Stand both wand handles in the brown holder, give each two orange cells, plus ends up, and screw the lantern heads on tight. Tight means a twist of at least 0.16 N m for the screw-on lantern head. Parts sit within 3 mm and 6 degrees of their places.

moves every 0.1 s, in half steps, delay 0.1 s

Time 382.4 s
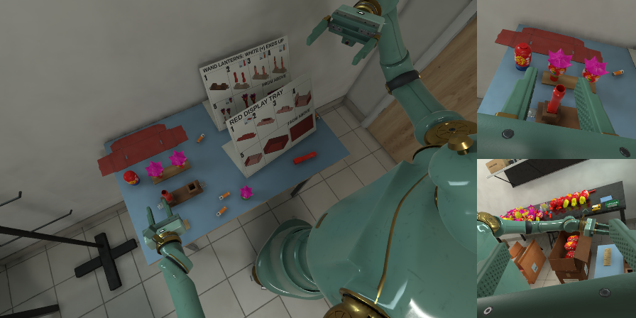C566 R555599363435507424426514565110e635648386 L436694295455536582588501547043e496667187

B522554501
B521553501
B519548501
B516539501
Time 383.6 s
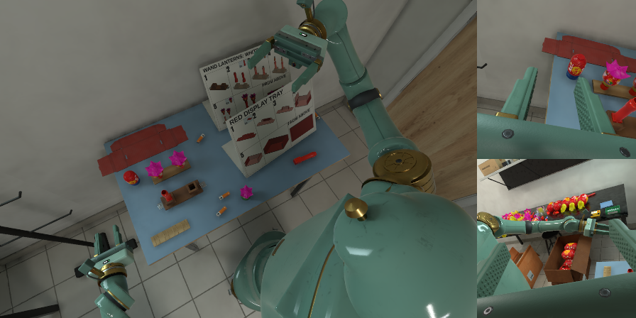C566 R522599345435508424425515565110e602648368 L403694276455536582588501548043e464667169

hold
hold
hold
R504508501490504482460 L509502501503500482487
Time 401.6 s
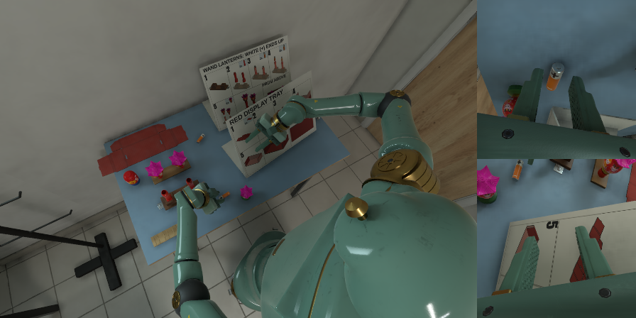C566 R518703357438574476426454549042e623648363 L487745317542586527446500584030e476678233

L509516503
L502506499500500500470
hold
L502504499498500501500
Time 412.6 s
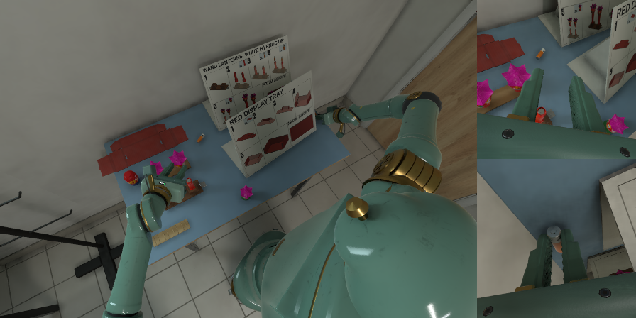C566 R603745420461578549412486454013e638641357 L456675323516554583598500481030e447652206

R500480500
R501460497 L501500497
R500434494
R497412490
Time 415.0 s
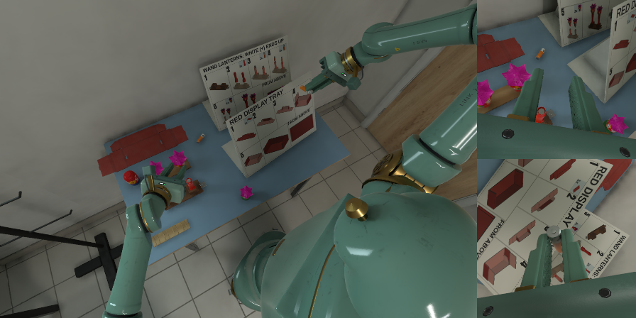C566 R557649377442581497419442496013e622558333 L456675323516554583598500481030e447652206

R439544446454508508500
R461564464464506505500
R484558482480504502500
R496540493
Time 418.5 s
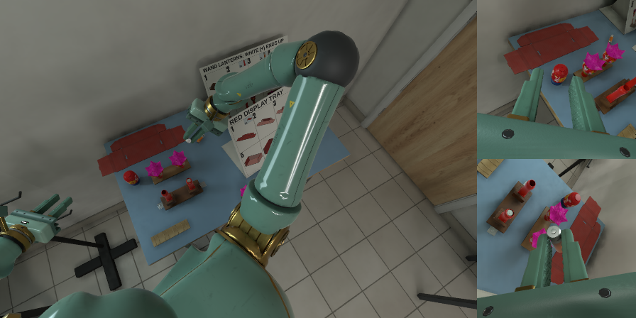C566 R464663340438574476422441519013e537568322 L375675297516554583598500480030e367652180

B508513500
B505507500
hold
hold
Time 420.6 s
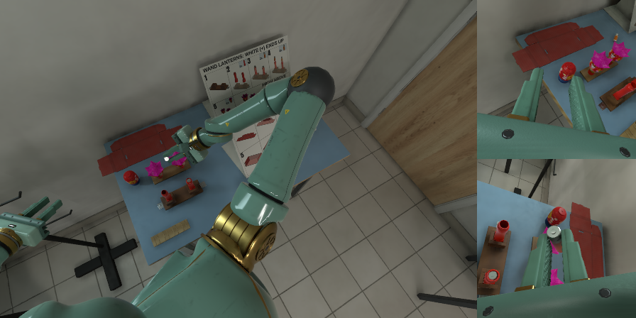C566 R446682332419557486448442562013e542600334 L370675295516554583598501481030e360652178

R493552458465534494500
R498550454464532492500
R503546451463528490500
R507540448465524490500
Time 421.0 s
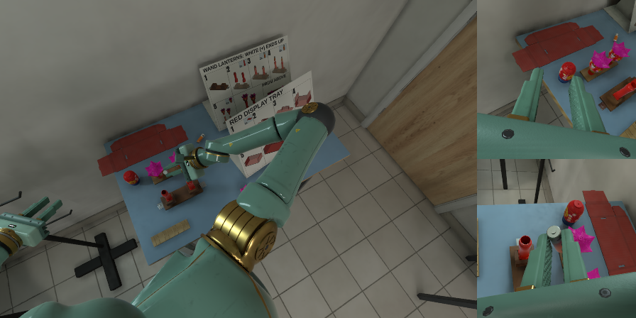C566 R444693324419557492465463586013e552626331 L370675295516554583598500480030e360652178

R509534447467518489500
R509528449468514491500
R508520453470512492500
R508516458475510493500
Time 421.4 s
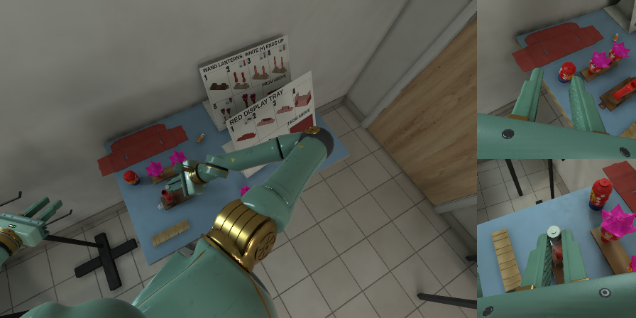C566 R446701313421560489477488596013e556641325 L370675295516554583598501480030e360652178

R505508475486504496500
hold
hold
hold
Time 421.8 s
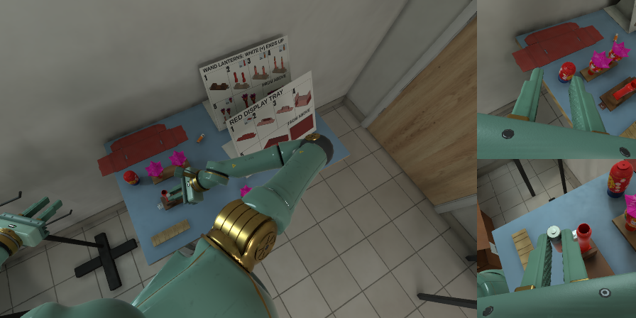C566 R447703307423561485480500598013e557644323 L370675295516554583598501481030e360652178

hold
hold
R485500513
R468502527498502501500
R461506531
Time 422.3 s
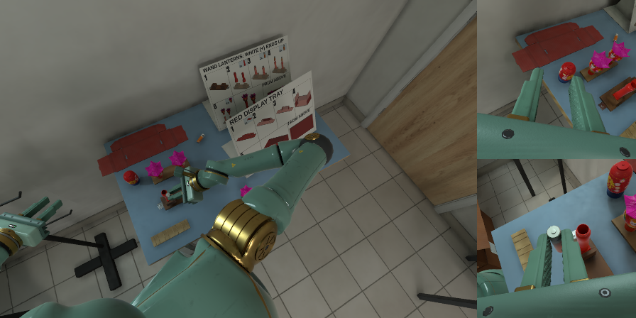C566 R446703309423561485480500598013e556645323 L370675295516554583598501481030e360652178

R465508528
R474510518
R487514510
R495518504
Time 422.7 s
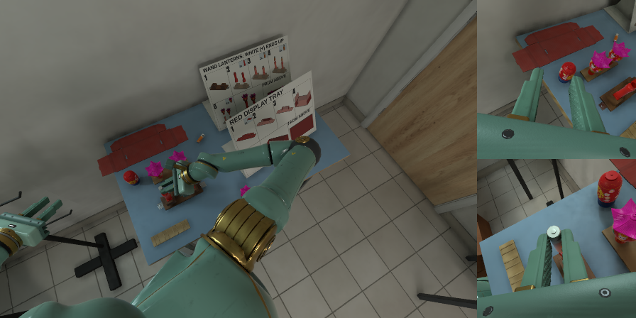C566 R438705314422561484481501598013e551652324 L370675295516554583598501481030e360652178

R500518500
R502520499
R502520499
R502522499
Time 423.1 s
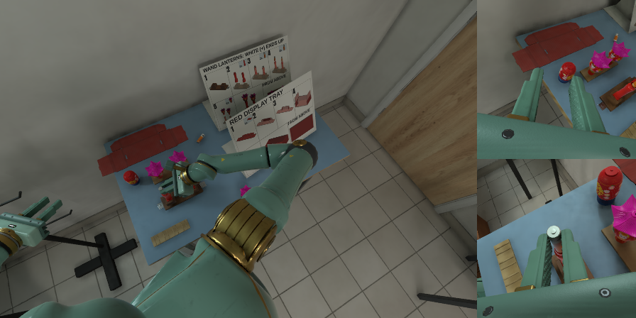C566 R438709315422561485481501598013e550655323 L370675295516554583598501481030e360652178

R502524499
R500516500
hold
hold
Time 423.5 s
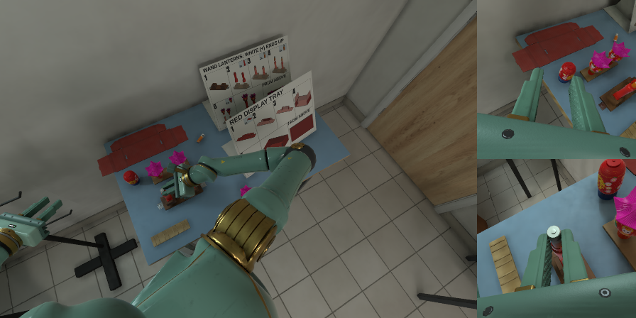C566 R438713315422561485481501598013e549657322 L370675295516554583598501481030e360652178

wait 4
R501498502
hold
hold
hold
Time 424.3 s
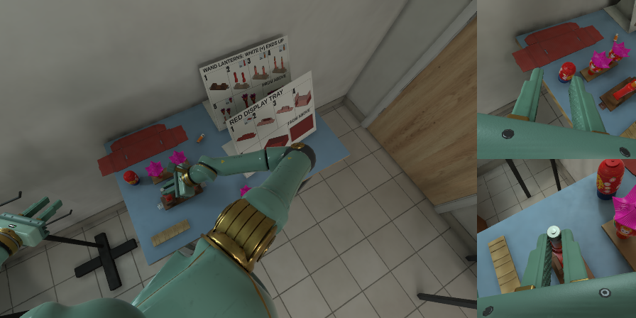C566 R438713315422561485481501598013e549657322 L370675295516554583598501481030e360652178

R501500497500498500517
hold
hold
hold
R505492509503500497500
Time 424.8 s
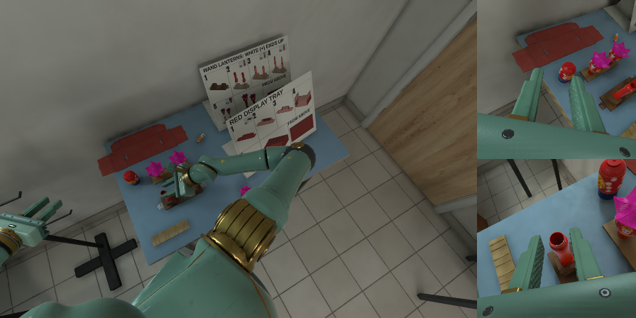C566 R438713315422561484480501598030e549657323 L370675295516554583598501481030e360652178

R513482523512496492500
R521480548522488483500
R528488577531482471500
R534498596535478464500
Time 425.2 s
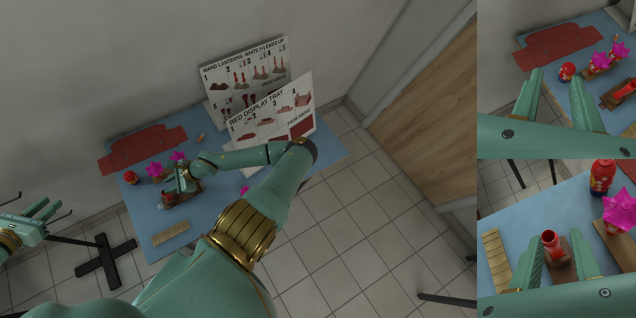C566 R440711320427567487477494597030e549651326 L370675295516554583598501481030e360652178

R535506604534476462500
R533512605532476463500
R530518604530474463500
R530522604528474462500
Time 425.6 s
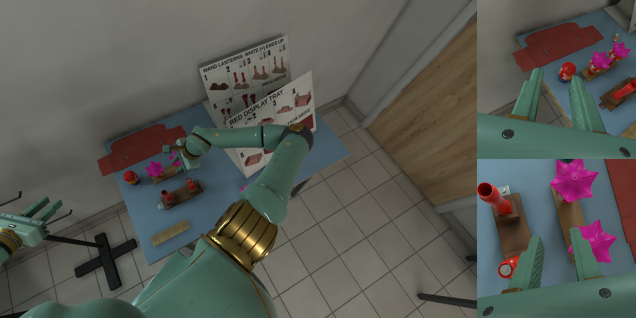C566 R448712341449586495457479588030e544645332 L370675295516554583598501481030e360652178

R530526604525472461500
R532528601523472459500
R532532601520470458500
R530538597520470456500
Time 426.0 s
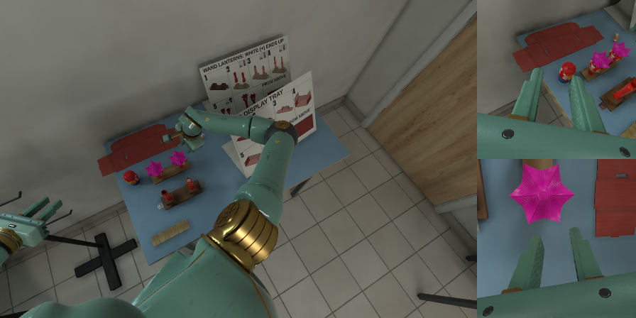C566 R454717363475597504434480573030e534648336 L370675295516554583598501481030e360652178

R528542590518468457500
R521542569513472462500
R514538544510480472500
R508528520507490483500
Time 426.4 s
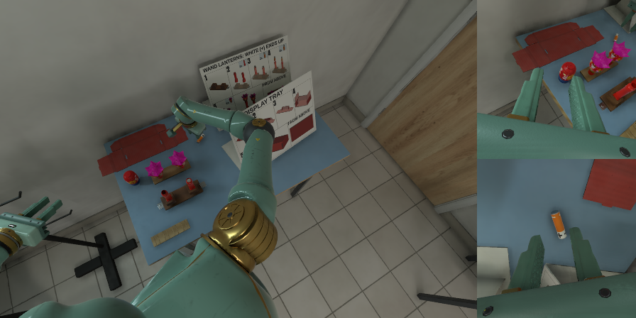C566 R460726382502599512416495555030e518651338 L370675295516554583598501481030e360652178

R504512505504496492500
R500504500
hold
hold
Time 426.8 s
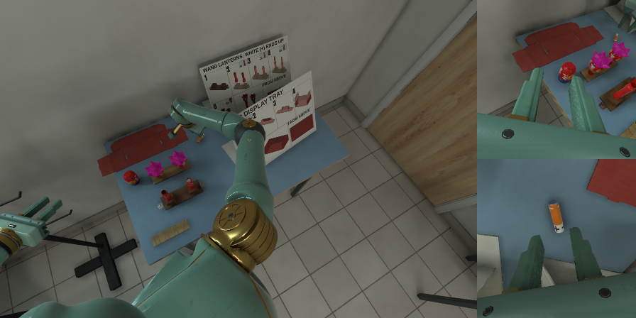C566 R461729385509598515414500551030e513653338 L370675295516554583598501481030e360652178

hold
hold
hold
R499500498
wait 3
R503524503
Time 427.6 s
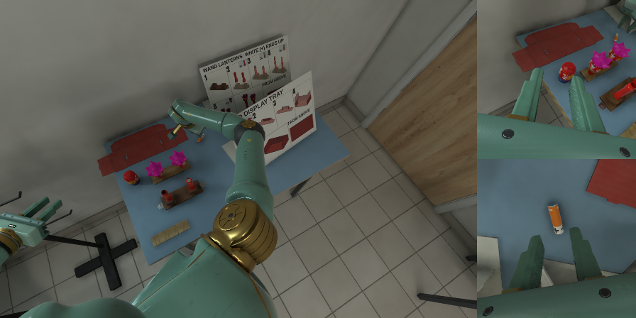C566 R461730384509598515414500551030e513653338 L370675295516554583598500480030e360652178

R507550508500502500500
R508564512
R508562512
R507550508
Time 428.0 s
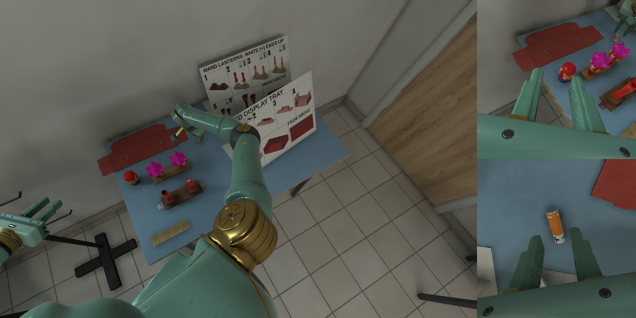C566 R462739386509599514414501552030e509657337 L370675295516554583598501481030e360652178

R506536505
R503518501
hold
hold
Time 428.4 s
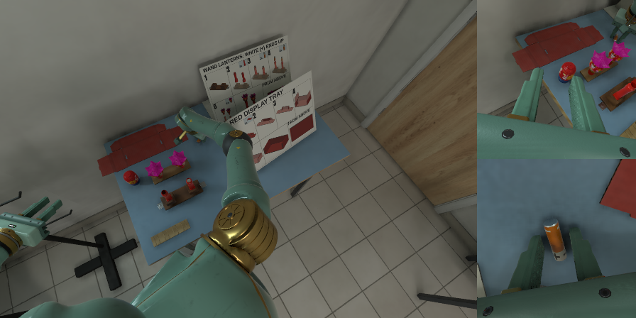C566 R463747387509599515414500552030e505661334 L370675295516554583598501481030e360652178

hold
R500500500500500500470
hold
hold
hold
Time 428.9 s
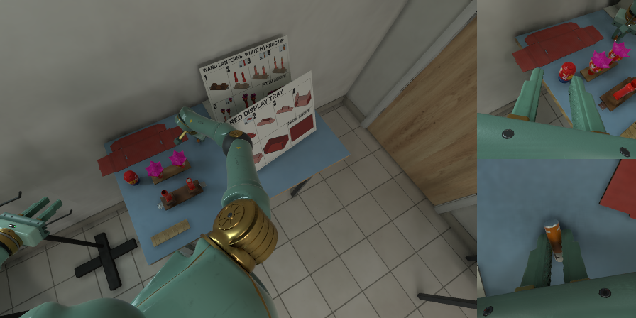C566 R463747388509598515414500552013e505661334 L370675295516554583598501481030e360652178

R500488500
R499464498
R499436498
R499416496
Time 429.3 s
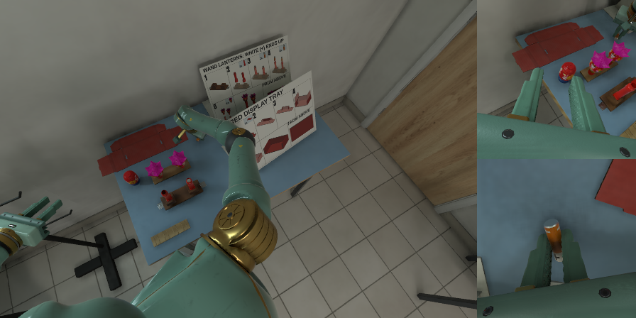C566 R462742387509598515414500551013e507659335 L370675295516554583598500480030e360652178

R498414494
R499430496e524472511
R499454498
R499480498
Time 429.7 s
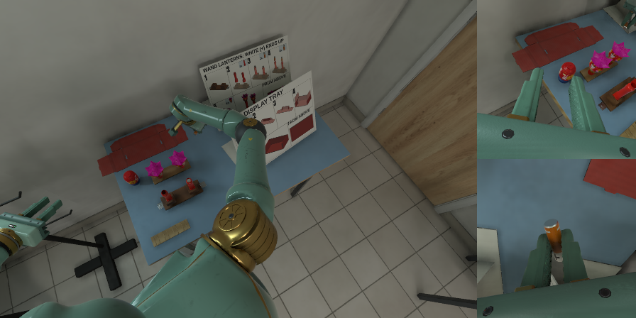C566 R462726387509598515414500551013e514651339 L370675295516554583598500480030e360652178

hold
hold
hold
R506498486498480501500
R513498469496456501500
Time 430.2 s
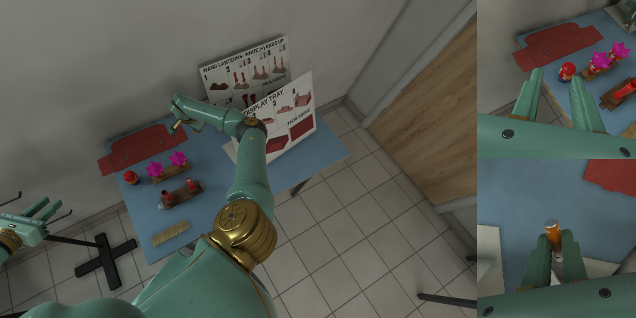C566 R462725387509598515414500551013e515651339 L370675295516554583598500480030e360652178

R528498441494438502500
R536498415494428500500
R543502403494424500500
R544508400494426502500
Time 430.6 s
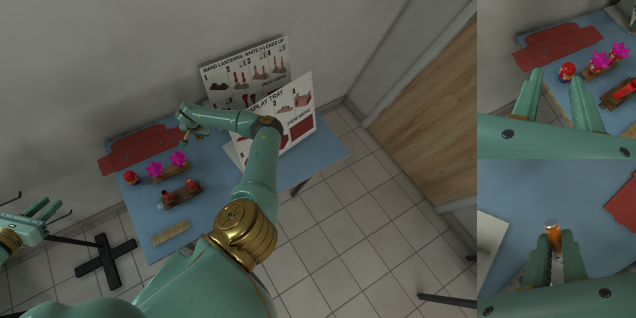C566 R467724375502599515401501512013e528646338 L370675295516554583598500480030e360652178

R544516400496428501500
R543524403499430503500
R541538410501430502500
R536550420503434501500
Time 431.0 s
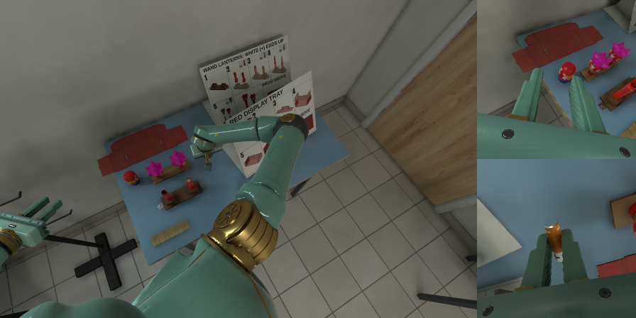C566 R476728354494599514409500459013e542639335 L370675295516554583598500480030e360652178

R524556444503450501500
R512556471501468502500
R505548488500484500500
R503536495
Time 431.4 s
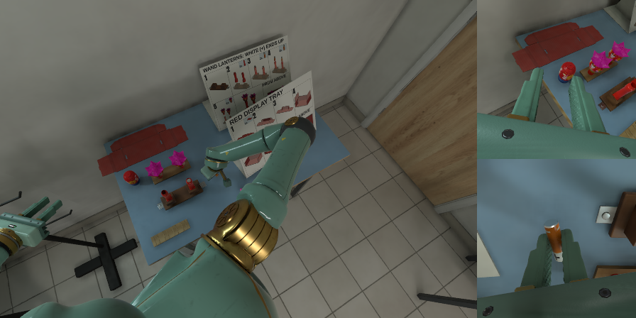C566 R481739342488599512430500428013e545641333 L370675295516554583598500480030e360652178

R502528499
R500522500
R500514500
hold
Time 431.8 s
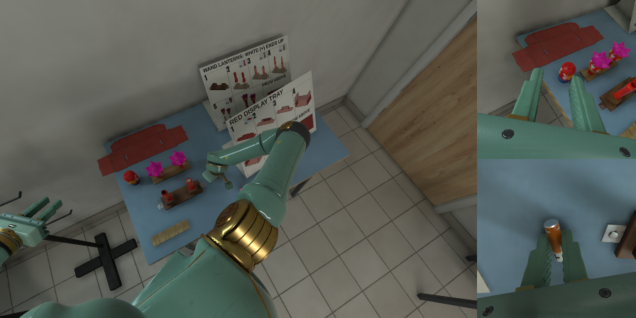C566 R481746342488599512432500427013e543645333 L370675295516554583598501480030e360652178

hold
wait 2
R502500499500500500516
hold
hold
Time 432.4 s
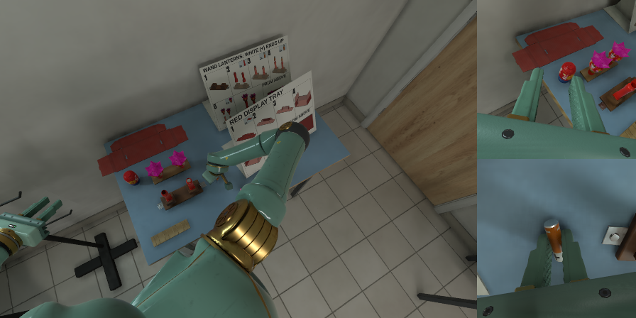C566 R481747342488598512432500427015e543645333 L370675295516554583598501481030e360652178

hold
R499486498
R499462498
R497438503500504500500
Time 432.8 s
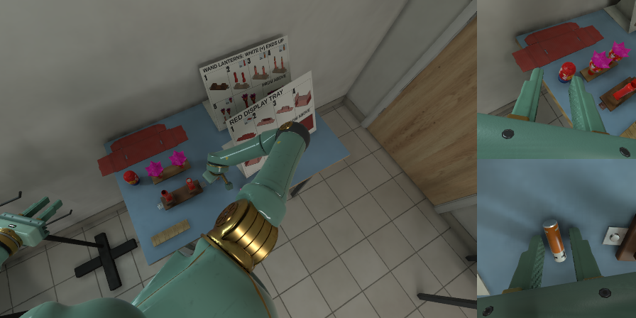C566 R481746342488599512432500427029e543645333 L370675295516554583598500480030e360652178

R490420509498510501500
R487426512494530500500
R487450512487560500500
R488472510484580497500
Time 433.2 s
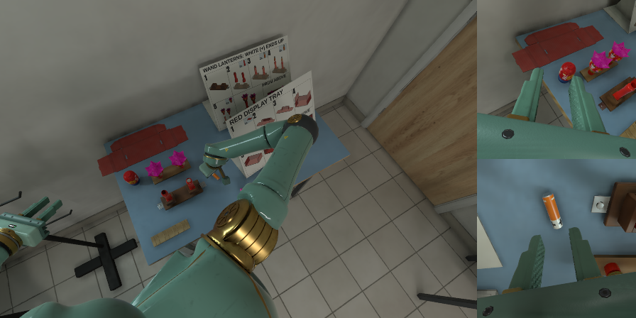C566 R480731343489599511424499434029e546637333 L370675295516554583598501480030e360652178

R490482507484588495500
R492486507486590494500
R492488507487590493500
R494490506491588492500
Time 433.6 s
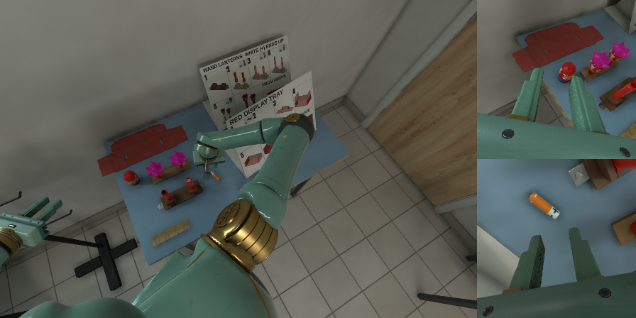C566 R478726345497600504400497491029e543638334 L370675295516554583598500481030e360652178

R494492506493588490500
R494494506494588487500
R493496504496588487500
R495498506497588484500
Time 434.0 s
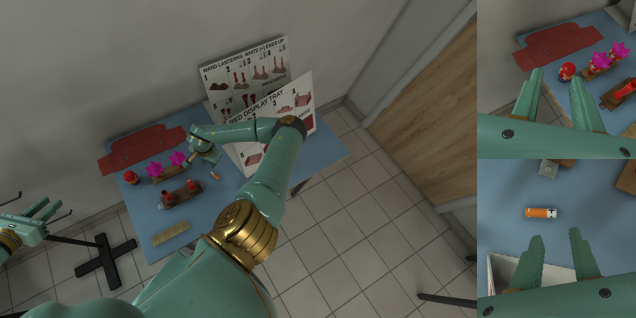C566 R476725346505600496416506554029e539642335 L370675295516554583598501481030e360652178

R495500506498588482500
R495502504500588481500
R497502503504588480500
R497504503505586477500
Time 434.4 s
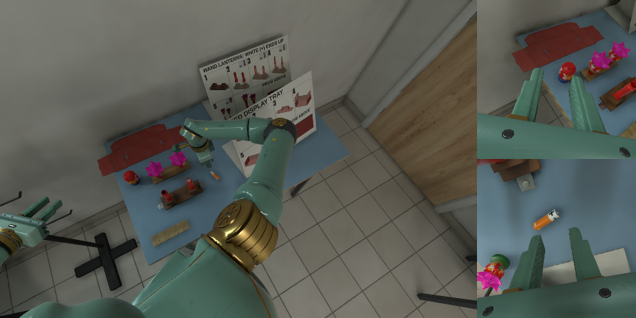C566 R475725347512598488469515594029e534647336 L370675295516554583598501481030e360652178

R497506503507586477500
R497510503509584474500
R498514501511582474500
R500518500509570476500
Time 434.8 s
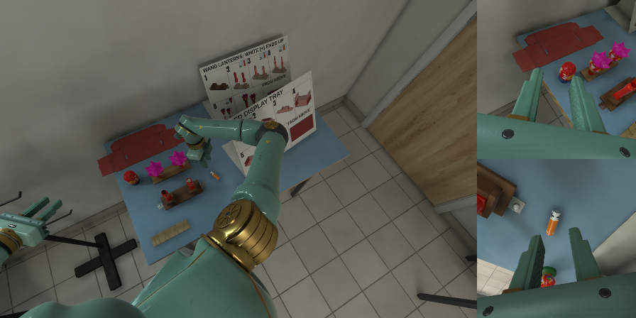C566 R474726348520596481533512594029e528651336 L370675295516554583598501481030e360652178

R503520497507550483500
R501514497505528490500
R501506497
R500500500502502499500
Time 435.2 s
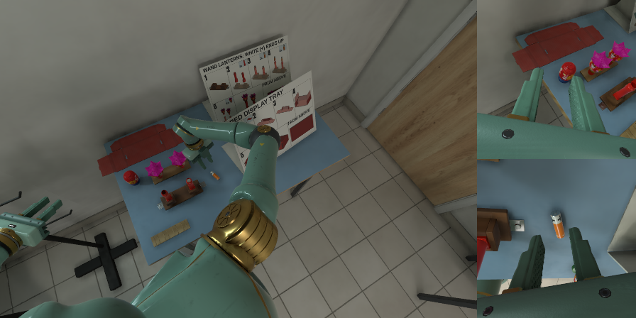C566 R474730348525594476568501574029e525655335 L370675295516554583598501481030e360652178

hold
hold
R508524493
R515548487
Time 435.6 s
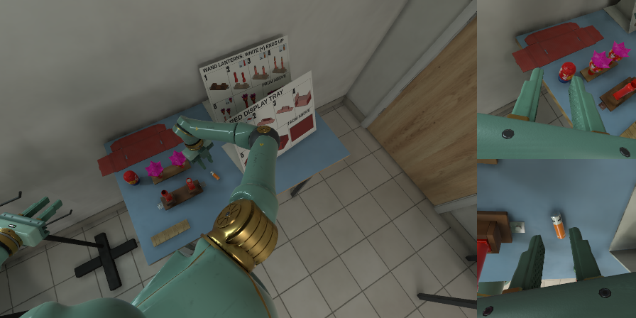C566 R474730348525594477569500573029e524655335 L370675295516554583598501481030e360652178

R517560482
R518558484
R515548487
R512534490
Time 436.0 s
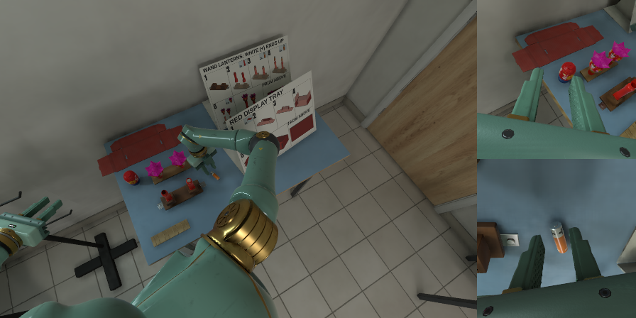C566 R477742345525594477569500573029e525660333 L370675295516554583598500481030e360652178

R506518494
R501506497500500500471
hold
hold
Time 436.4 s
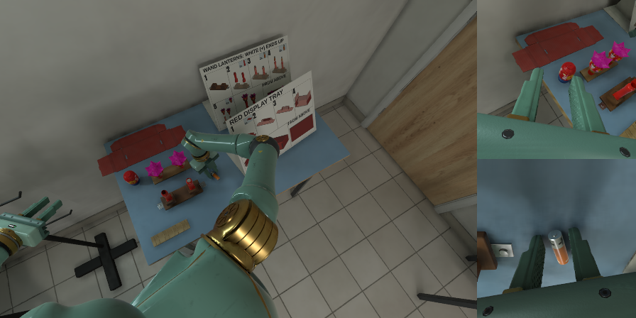C566 R479746344525594477569500573015e525662331 L370675295516554583598501481030e360652178

hold
R503498501
R498480501
R491456499501498502500
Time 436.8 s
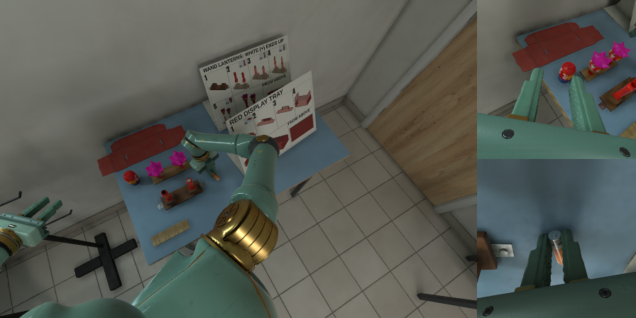C566 R479746344525594477569500573013e525662331 L370675295516554583598500480030e360652178

R474432498498494515500
R458420494499490530500
R443420491499486542500
R433424487499484551500
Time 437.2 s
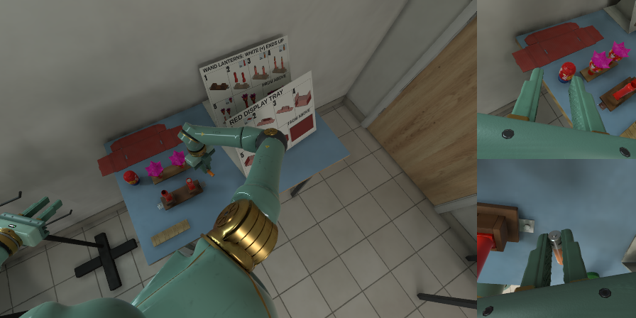C566 R472731343512597478564509577013e530656333 L370675295516554583598500480030e360652178

R428432485503482556500e541484491
R428440483507480556500e539486490
R429446480509480556500e536490489
R430450476512482557500
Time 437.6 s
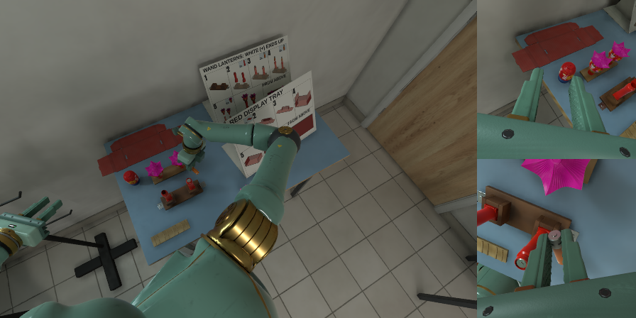C566 R457717340477596482545527585013e538651332 L370675295516554583598500480030e360652178

R433454473515482556500
R437458467519484555500
R442462462521486554500
R449466457524486555500
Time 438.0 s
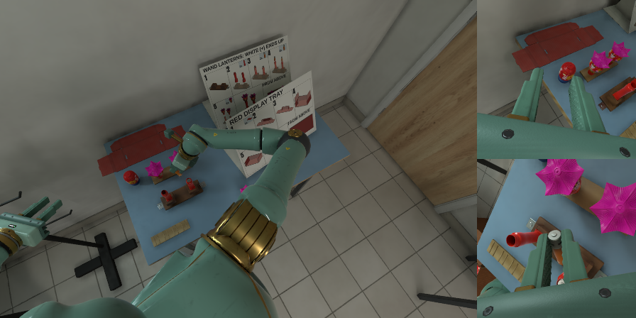C566 R444708334444582488522529593013e544651330 L370675295516554583598500480030e360652178

R457470449526488555500
R466474439527490552500
R482480422527492552500e540560427
R497488411528494548500e546578393
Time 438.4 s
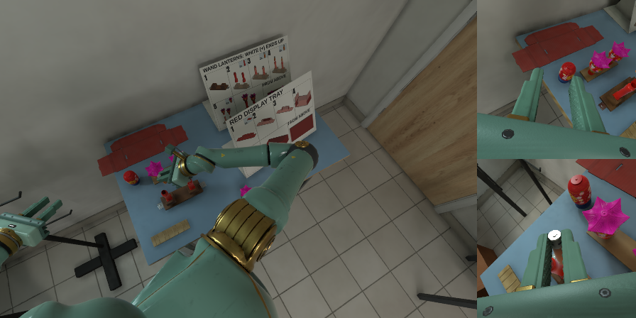C566 R435702323418557496505515599013e551655323 L370675295516554583598500480030e360652178

R513496414523496539500e548572378
R523502426517500526500e541550389
R523506447509500514500e531524423
R517506467
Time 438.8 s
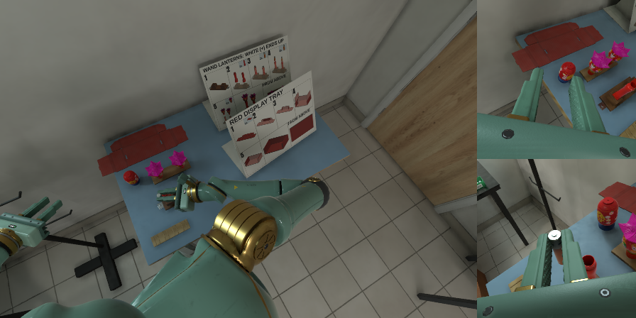C566 R438702306406535502502500600013e560669300 L370675295516554583598500480030e360652178

R508504485
hold
hold
hold
R494502521
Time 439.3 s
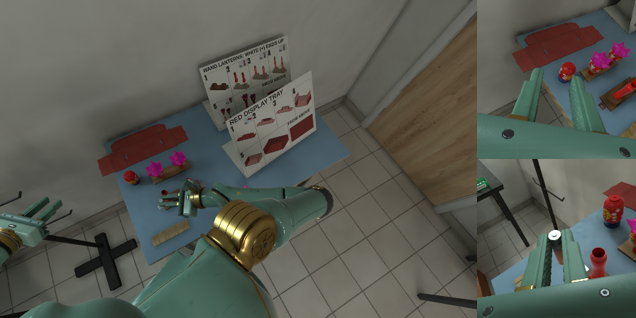C566 R440702303406534501501500600013e562670295 L370675295516554583598501480030e360652178

R488502542
R486504550
R487508546
R492512534
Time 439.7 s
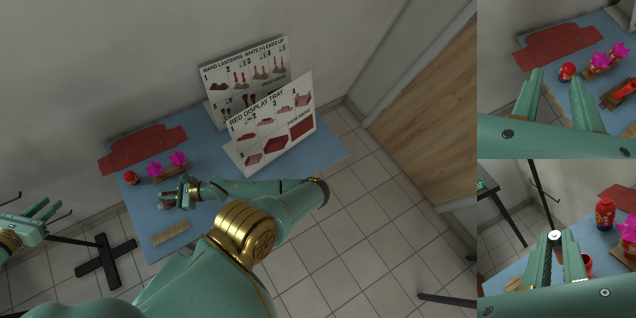C566 R438703310406534501501500600013e560668302 L370675295516554583598501481030e360652178

R496514520
R499516509
R499518503
R502520499
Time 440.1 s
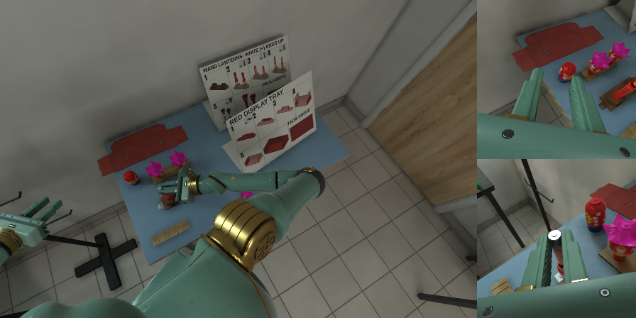C566 R436706315406534501501500600013e557666307 L370675295516554583598501481030e360652178

R502520499
R502524499
R500524500
R502516499499500498500
